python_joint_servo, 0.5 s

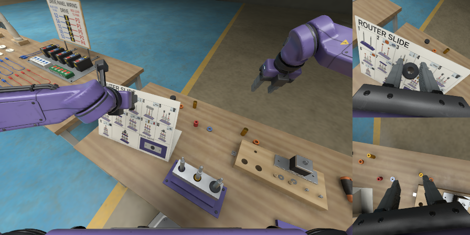R joints 150 55 43 101 80 92 16, 546 -331 313, 34 -6 -94, -17 -99 0, 50. L joints 154 54 46 136 53 70 61, 495 173 306, 76 -4 -64, -6 -100 0, 37. Torso joints 684. Base. Head 0 50. Camera 127 0 635, 64 0 -77, 0 -100 0
right.servo_j([2.623, 0.968, 0.743, 1.755, 1.390, 1.598, 0.278])
right.gripper.move(0.050)
left.servo_j([2.693, 0.943, 0.811, 2.374, 0.925, 1.225, 1.070])
left.gripper.move(0.037)
torso.move(0.684)
base.move(0.000, 0.000, 0.000)
head.move(-0.001, 0.872)

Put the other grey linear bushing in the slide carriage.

right.servo_j([2.624, 0.969, 0.742, 1.757, 1.389, 1.598, 0.279])
left.servo_j([2.644, 1.149, 0.911, 2.405, 1.209, 0.997, 0.581])
left.gripper.move(0.032)
